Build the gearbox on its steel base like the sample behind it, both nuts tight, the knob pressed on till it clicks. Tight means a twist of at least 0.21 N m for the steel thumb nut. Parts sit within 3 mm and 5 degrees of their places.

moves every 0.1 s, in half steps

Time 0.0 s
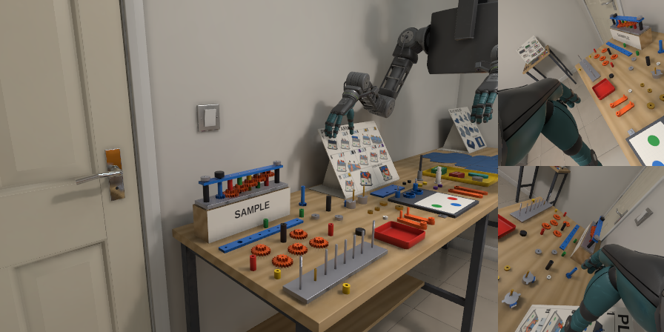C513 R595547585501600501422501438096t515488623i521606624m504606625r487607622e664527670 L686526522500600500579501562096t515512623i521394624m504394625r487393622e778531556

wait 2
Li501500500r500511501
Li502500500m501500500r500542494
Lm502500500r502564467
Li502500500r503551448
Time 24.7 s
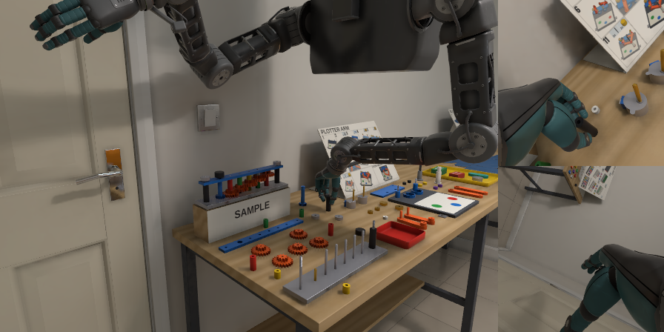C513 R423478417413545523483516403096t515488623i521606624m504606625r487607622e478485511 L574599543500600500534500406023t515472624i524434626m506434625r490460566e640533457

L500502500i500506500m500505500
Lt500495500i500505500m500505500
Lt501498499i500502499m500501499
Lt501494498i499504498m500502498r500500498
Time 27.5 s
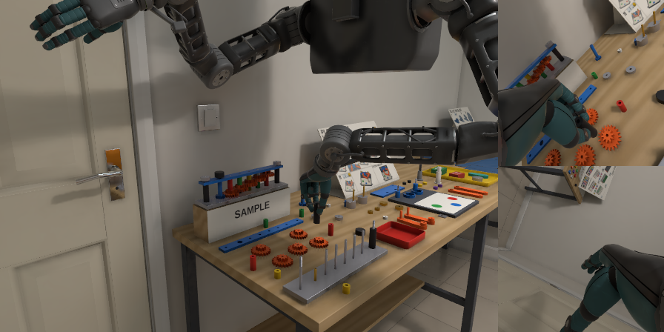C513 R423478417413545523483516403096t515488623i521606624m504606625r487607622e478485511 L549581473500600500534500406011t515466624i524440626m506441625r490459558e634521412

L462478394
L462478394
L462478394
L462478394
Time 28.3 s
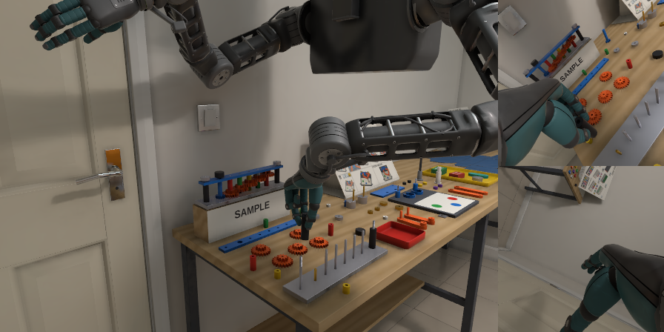C513 R423478417413545523483516403096t515488623i521606624m504606625r487607622e478485511 L533572429500600500534500406011t515466624i524440626m506442624r490458558e625511398

L475500432
L484514456
L490520475
L497516488
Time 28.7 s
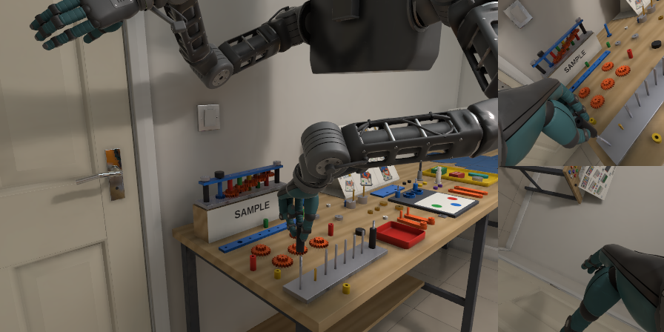C513 R423478417413545523483516403096t515488623i521606624m504606625r487607622e478485511 L529574419500600500534500406011t515466624i524440626m506442624r490458558e621511397

hold
L500500500
hold
hold
L502500500502500498500
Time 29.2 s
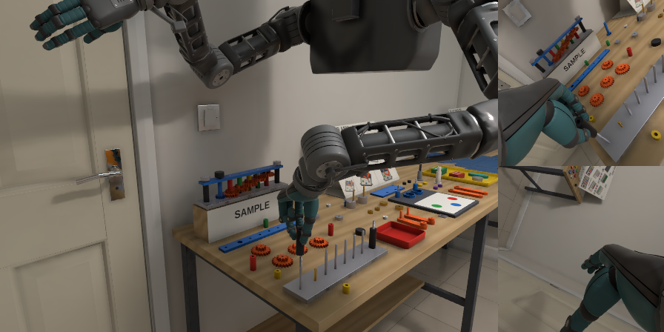C513 R423478417413545523483516403096t515488623i521606624m504606625r487607622e478485511 L529574418500600500534500406011t515466624i524440626m506442624r490458558e621511397

L502502500505500497500
L500504500505500497500
L500504502
L500506502
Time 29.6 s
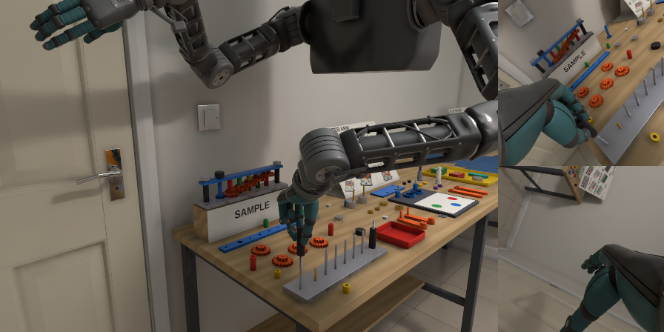C513 R423478417413545523483516403096t515488623i521606624m504606625r487607622e478485511 L529575418502600503534502406011t515466624i524440626m506442624r490458558e620511398

L502510500
L500512500
L500510500
L500506500
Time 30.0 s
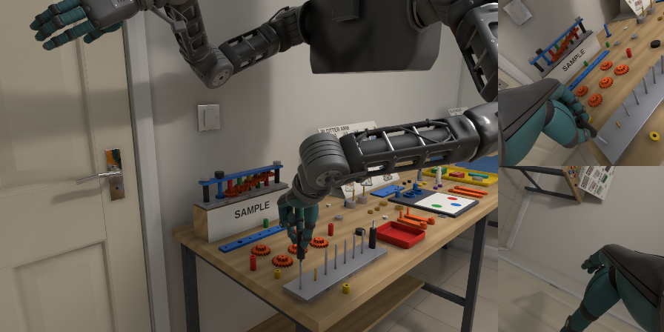C513 R423478417413545523483516403096t515488623i521606624m504606625r487607622e478485511 L529577418502600503534502406011t515466624i524440626m506442624r490458558e620512398

hold
hold
hold
L500522500
L500544500
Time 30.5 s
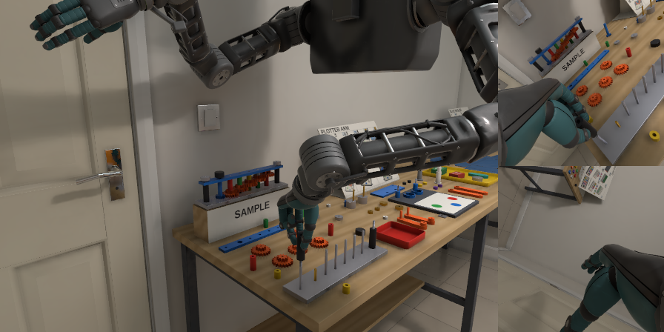C513 R423478417413545523483516403096t515488623i521606624m504606625r487607622e478485511 L529579418502600503534502406011t515466624i524440626m506442624r490458558e620512399

L500556502
L500554500
L502554500
L502552500
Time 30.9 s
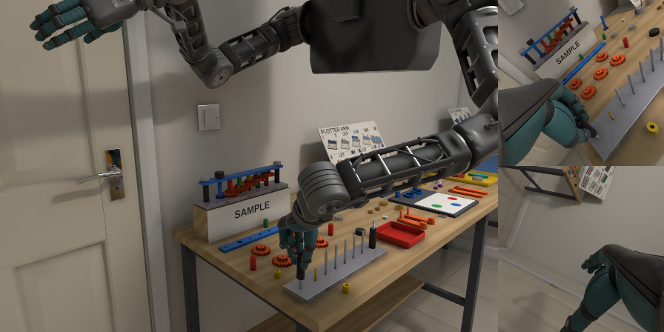C513 R423478417413545523483516403096t515488623i521606624m504606625r487607622e478485511 L529590418502600503534502406011t515467624i524441626m506442624r490458558e617515402

L500538500
L500520502
hold
hold
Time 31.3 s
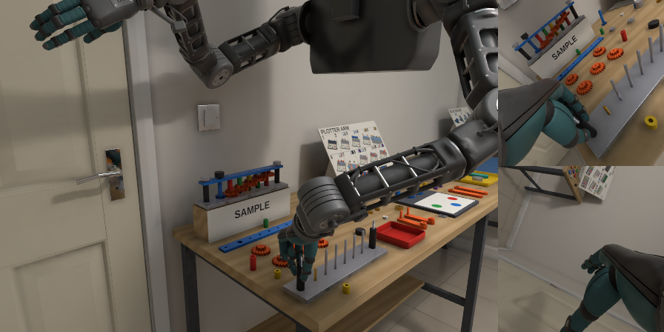C513 R423478417413545523483516403096t515488623i521606624m504606625r487607622e478485511 L529596418502600503534502406011t514467624i524441626m506442624r490458558e615517404

L500500500
hold
Lt500496499i500502499
Lt500499500i500501500m500501500
Lt500501500i500499500m500499500
Lt500503500i500497500m500497500
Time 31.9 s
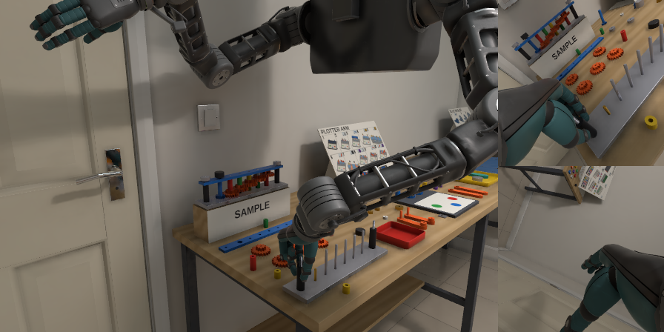C513 R423478417413545523483516403096t515488623i521606624m504606625r487607622e478485511 L529595418502600503534502406012t514468624i524440626m506442625r490458558e615517404

Lt500503500i500496500m500496500
hold
Li500497500m500498500r500501503
Lt501500500m500498501r500501505
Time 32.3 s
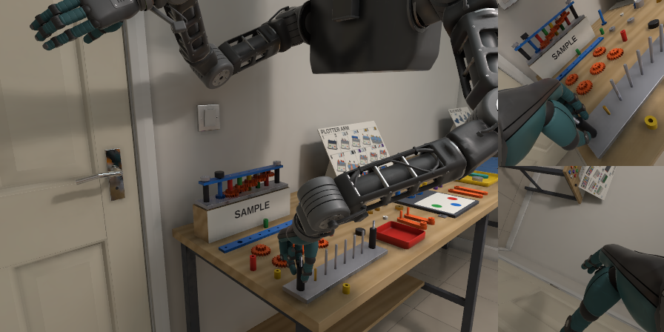C513 R423478417413545523483516403096t515488623i521606624m504606625r487607622e478485511 L529596418502600503534502406018t514470624i524436626m506438625r490458559e615517404

Lt501500500i500499500r500501505
L500498500r500501504
L500494500m500499500r500501503
L500482500497500503500
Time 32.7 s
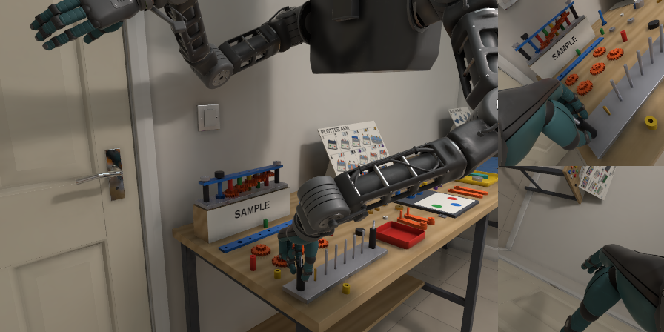C513 R423478417413545523483516403096t515488623i521606624m504606625r487607622e478485511 L529595418502600503534502406020t515470624i524435626m506436625r490460565e616517404

L500466500495500503500i500501500r500500501
L500446500495500503500
L503434505t500502500i500499500m500498500
L525438527
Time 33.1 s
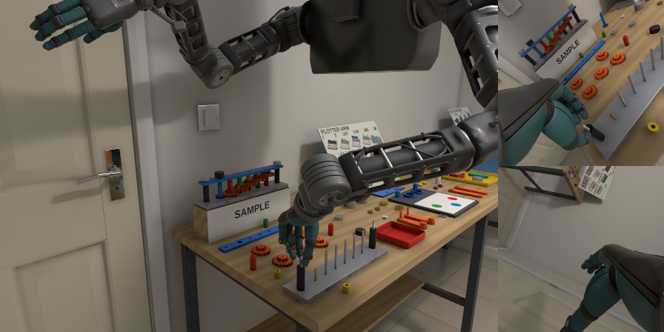C513 R423478417413545523483516403096t515488623i521606624m504606625r487607622e478485511 L530585419500600499534499406020t515471624i524436626m506435625r490460566e620514401

L547452555m500499500
L566478577502500500500
L572498584
L575510588
